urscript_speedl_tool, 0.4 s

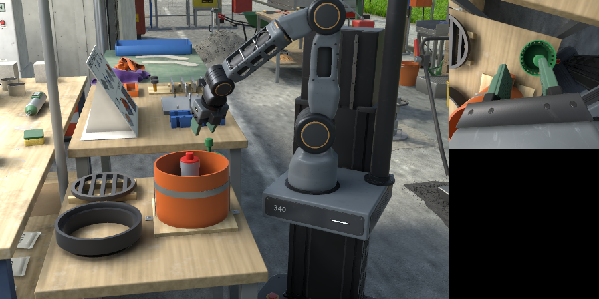R -66 471 1538, -28 86 43, 83 -1 55, 46. Base. Camera 668, 0 33 94, 100 0 0

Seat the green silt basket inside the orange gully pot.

speedl(in_tool([0.034, 0.052, 0.040, -0.07, 0.01, 0.14]), a=5)
rq_move(130)
set_base([0.000, 0.000, 0.000])
